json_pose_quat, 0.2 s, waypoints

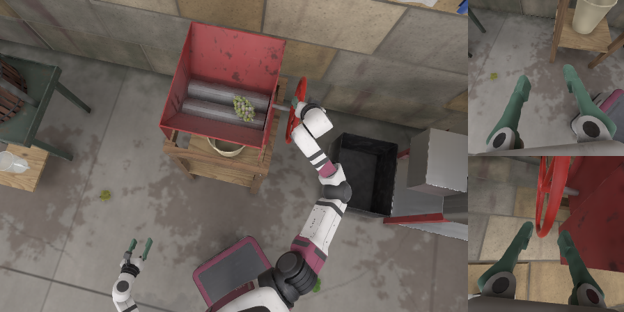R 513 -557 927, 54 -33 -77, 68 71 17, 46. L 439 244 568, 62 -51 -60, -46 -85 25, 60. Camera 268 -126 1916, 21 -12 -97, -53 -85 -1
{"right": {"position": [0.513, -0.557, 0.927], "rotation": [0.334, 0.375, 0.864, -0.045], "gripper": 0.046}, "left": {"position": [0.439, 0.244, 0.568], "rotation": [0.218, 0.879, -0.165, 0.391], "gripper": 0.060}}

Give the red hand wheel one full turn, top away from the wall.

{"right": {"position": [0.524, -0.565, 0.917], "rotation": [0.343, 0.367, 0.863, -0.049]}, "left": {"position": [0.439, 0.243, 0.568]}}
